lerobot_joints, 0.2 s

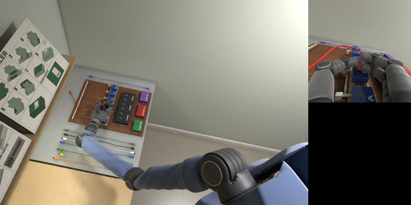R joints 23 18 66 54 68 8 84, 235 -1060 77, -68 -71 -15, -73 66 19, 1, tips 0 -13 160, 15 10 161, -15 11 161. Torso joints 933. Base. Camera 505 -137 1557, -32 -45 -83, -90 42 12
{"j1.pos": 23.0, "j2.pos": 17.8, "j3.pos": 66.4, "j4.pos": 54.2, "j5.pos": 68.2, "j6.pos": 8.4, "j7.pos": 83.5, "grip.pos": 1, "thumb_x.pos": 0.0, "thumb_y.pos": -12.9, "thumb_z.pos": 159.9, "index_x.pos": 15.2, "index_y.pos": 10.0, "index_z.pos": 161.1, "middle_x.pos": -15.2, "middle_y.pos": 10.9, "middle_z.pos": 161.5, "t1.pos": 933.3, "forward.pos": 0.0, "left.pos": 0.0, "turn_left.pos": 0.0}

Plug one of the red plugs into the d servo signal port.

{"j1.pos": 23.2, "j2.pos": 17.9, "j3.pos": 66.6, "j4.pos": 53.3, "j5.pos": 68.2, "j6.pos": 8.9, "j7.pos": 84.1, "grip.pos": 0, "thumb_x.pos": 0.0, "thumb_y.pos": -4.1, "thumb_z.pos": 154.3, "index_x.pos": 15.2, "index_y.pos": 2.7, "index_z.pos": 156.8, "middle_x.pos": -15.2, "middle_y.pos": 1.5, "middle_z.pos": 156.6, "t1.pos": 932.9, "forward.pos": 0.0, "left.pos": 0.0, "turn_left.pos": 0.0}
